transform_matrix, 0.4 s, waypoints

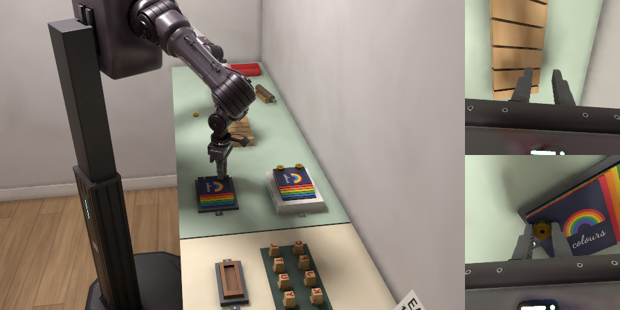R 246 -247 43, 0 0 -100, -81 -59 0, 25. L 496 -14 125, 52 -7 -85, 76 -41 50, 28. Base. Camera -513 -1357 913, 51 70 -51, 80 -59 -2
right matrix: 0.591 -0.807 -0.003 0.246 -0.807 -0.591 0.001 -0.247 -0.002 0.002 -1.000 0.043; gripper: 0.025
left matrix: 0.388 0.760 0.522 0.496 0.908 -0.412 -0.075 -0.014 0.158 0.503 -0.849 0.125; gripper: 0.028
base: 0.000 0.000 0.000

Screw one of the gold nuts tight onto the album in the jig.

right matrix: 0.595 -0.804 -0.004 0.247 -0.804 -0.595 0.001 -0.247 -0.004 0.002 -1.000 0.043; gripper: 0.040
left matrix: 0.388 0.760 0.522 0.496 0.908 -0.412 -0.075 -0.014 0.158 0.503 -0.850 0.125
